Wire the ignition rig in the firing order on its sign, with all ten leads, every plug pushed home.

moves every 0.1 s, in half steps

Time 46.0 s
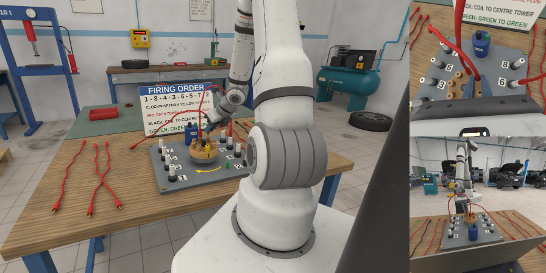C524 R506582458460578548577500564012e532455384

R500522500
hold
R500506500498500498500
R500504500498500498500
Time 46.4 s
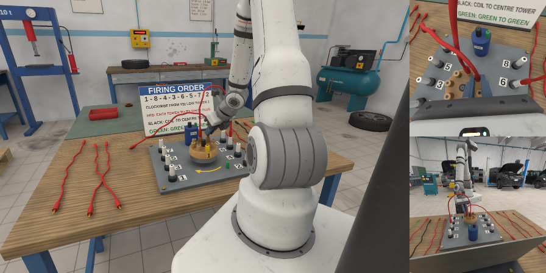C524 R506584458460578548577500564012e532457386

hold
hold
R500510500
R500520500
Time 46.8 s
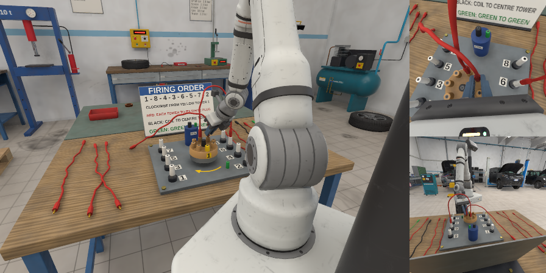C524 R506585458460578548577500564012e532457387

R498526500498500498500
R498530500495500497500
R498524500
R500522500498500500500
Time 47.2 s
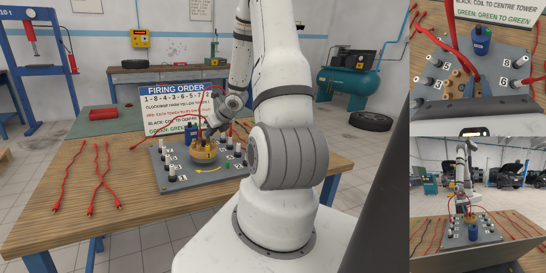C524 R506586458460578548577499564012e532458388

R500512500
R500500500
R500498500
hold
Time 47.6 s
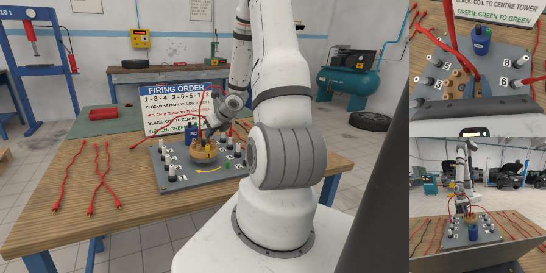C524 R506586458460578548577500564012e532458388

hold
hold
hold
R500498500500500500510
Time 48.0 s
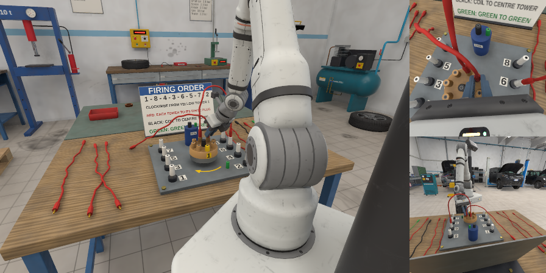C524 R506586458460579547577500564012e532458388

R500498500500500500509
hold
hold
R503492495
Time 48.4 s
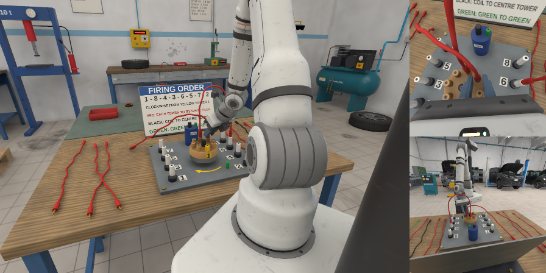C524 R506586458460579547577500564021e532458388

R508476488
R508462478498506502500
R501454469493514507500
R487460470490522512500
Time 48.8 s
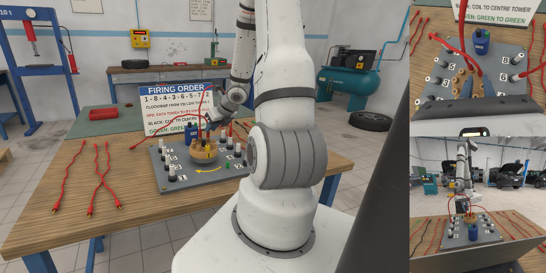C524 R507578453461579548581505558021e533453379

R475474472489530516500
R469486475487532516500
R468492477487532516500
R466494481486532515510
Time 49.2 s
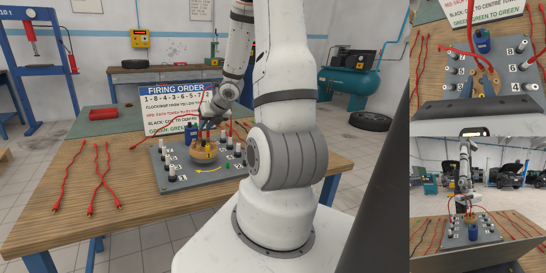C524 R500575448463579550591520537021e530449372

R467496483486532515500
R465498486486532515500
R463500488484534513500
R460498493484534511500
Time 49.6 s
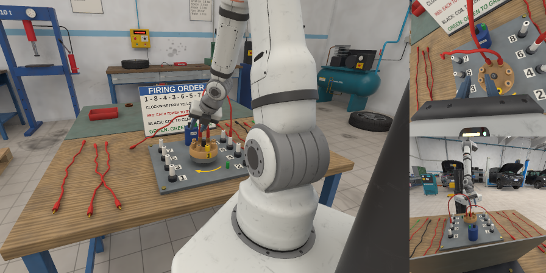C524 R493575445467581549594532511031e526449369

R457496499485534509500
R452494504485534507500
R447494509485534505500
R443492514487536504500
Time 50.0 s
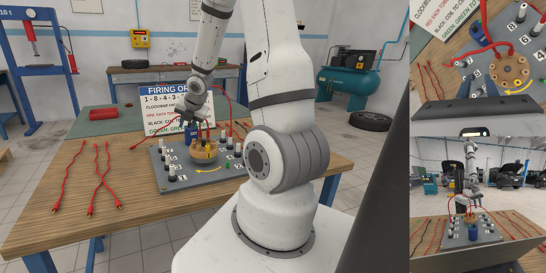C524 R482573446476585547592536483031e520449368

R442490516487536504500
R442492516489536506500
R444494518489536506500
R448496517489534506500
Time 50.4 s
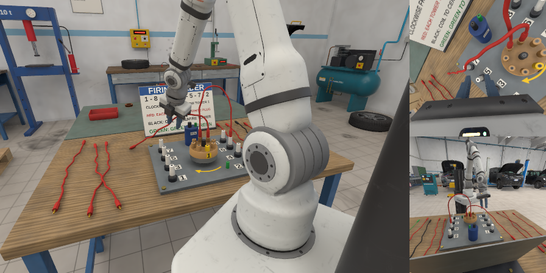C524 R470572450485588545582536456031e513451370

R450500517489534508500
R454506516488536510500
R456512516488536512500
R458516517488534512500
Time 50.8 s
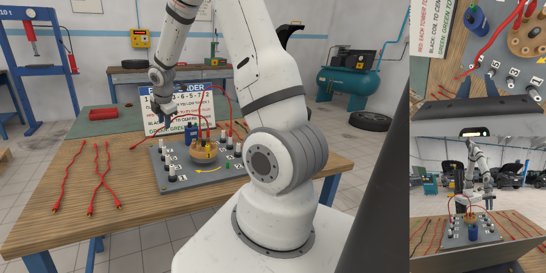C524 R460573453489591540564537433031e506455374

R458518517486532513500
R458520517486532513500
R459522519486532513500
R457524521486532515500
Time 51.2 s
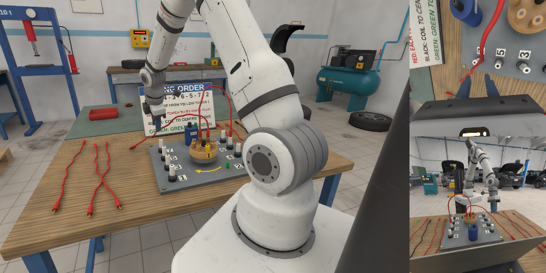C524 R451578457490594532543534416031e500461381

R457526523486532515500
R456526526487532516500
R456526528487532516500
R456526530487532516500
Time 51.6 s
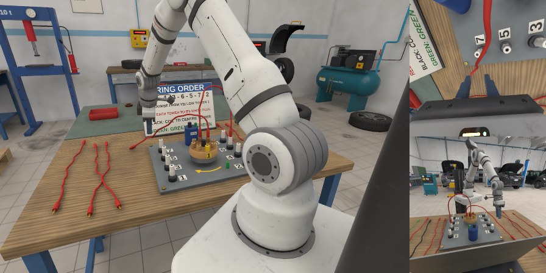C524 R441584463486596525517528405031e494469388

R456526530487532516500
R458526527487532518500
R458526527487532518500
R458526529487532518500
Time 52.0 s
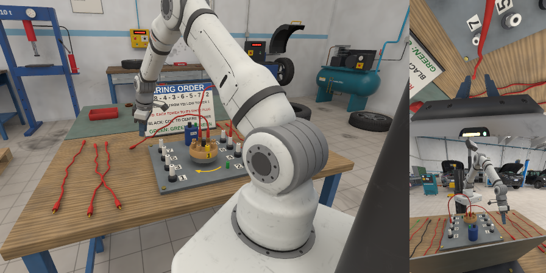C524 R432589469479596520491518402031e490478396

R458526527487532518500
R460526527487530518500
R458528527487530518500
R462530525489528516500
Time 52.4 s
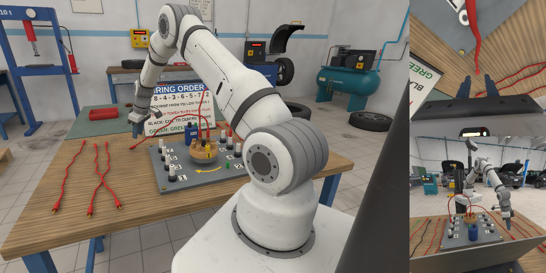C524 R423595475470594516467505406031e486488402

R468530518492522514500
R480524512495514509500
R489516506
R494510503500502502500
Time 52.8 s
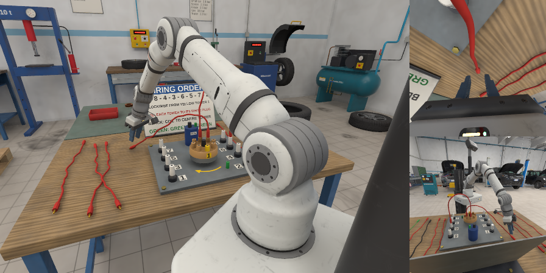C524 R419600477467593516459500409031e484495405

R498504500500500502500
hold
hold
hold
hold
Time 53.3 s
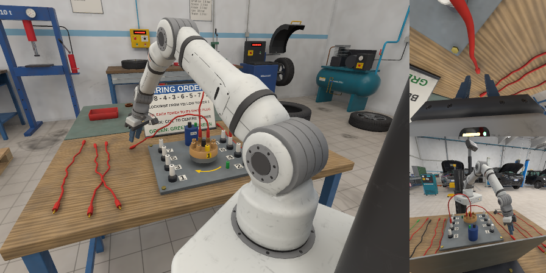C524 R419600477466593516459500409031e484495405

R490526504497500492500
R479550508493498485500
R479558508494498487500
R487544506
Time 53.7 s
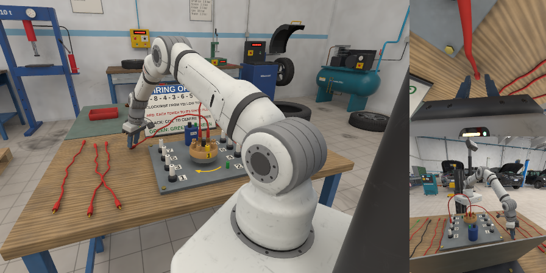C524 R415610479473596512460500408031e480505408

R494528503
R496518501
R498508500
R500502500
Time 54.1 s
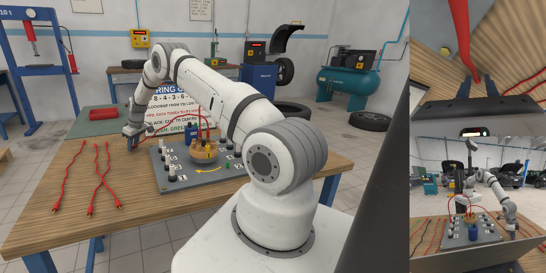C524 R415613479473596512460500408031e478509409

hold
R500500500500500500468
hold
hold
